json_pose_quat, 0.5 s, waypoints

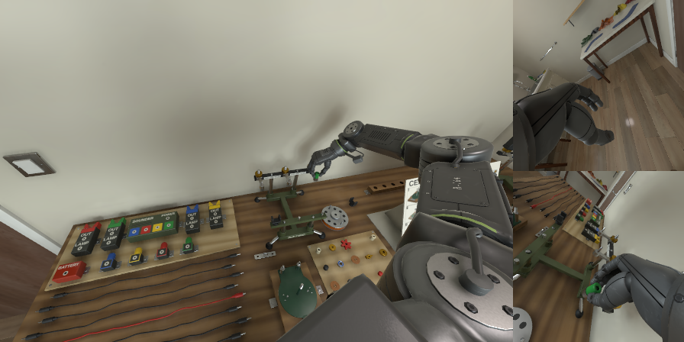R 467 -516 1023, 0 2 -100, 55 83 2, 12, tips 13 25 104, 20 50 105, 6 49 105, -8 36 47, -18 35 43. L 469 685 1110, -1 0 -100, 8 -100 0, 44, tips 12 -11 105, 20 -67 105, 6 -68 105, -8 -34 55, -18 -33 50. Base. Head -30 43. Camera 125 -42 1542, 63 -37 -68, -51 -86 0
{"right": {"position": [0.467, -0.516, 1.023], "rotation": [0.004, -0.288, -0.958, -0.009], "gripper": 0.012, "thumb": [0.013, 0.025, 0.104], "index": [0.020, 0.050, 0.105], "middle": [0.006, 0.049, 0.105], "ring": [-0.008, 0.036, 0.047], "little": [-0.018, 0.035, 0.043]}, "left": {"position": [0.469, 0.685, 1.110], "rotation": [0.001, -0.999, -0.040, 0.005], "gripper": 0.044, "thumb": [0.012, -0.011, 0.105], "index": [0.020, -0.067, 0.105], "middle": [0.006, -0.068, 0.105], "ring": [-0.008, -0.034, 0.055], "little": [-0.018, -0.033, 0.050]}, "base": [0.000, 0.000, 0.000], "head": [-0.531, 0.752]}

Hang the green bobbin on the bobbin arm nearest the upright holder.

{"right": {"position": [0.467, -0.516, 1.046], "rotation": [0.004, -0.291, -0.957, -0.010], "gripper": 0.028, "thumb": [0.013, 0.018, 0.104], "index": [0.020, 0.060, 0.105], "middle": [0.006, 0.060, 0.105], "ring": [-0.008, 0.034, 0.049], "little": [-0.018, 0.034, 0.044]}, "left": {"rotation": [0.001, -0.999, -0.040, 0.004]}, "head": [-0.530, 0.752]}
